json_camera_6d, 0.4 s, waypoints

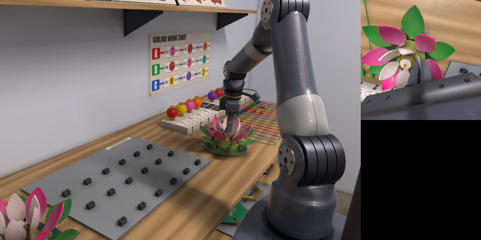R 187 29 1152, -3 92 40, -8 40 -91, 3. Base. Camera 525, 4 -94 -34
{"arm": {"position": [0.187, 0.029, 1.152], "rotation": [0.996, 0.055, -0.063, -0.080, 0.397, -0.914], "gripper": 0.003}, "base": [0.000, 0.000, 0.000]}

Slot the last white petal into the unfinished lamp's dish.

{"arm": {"position": [0.187, 0.031, 1.152], "rotation": [0.997, 0.055, -0.063, -0.080, 0.397, -0.914], "gripper": 0.022}, "base": [0.000, 0.000, 0.000]}
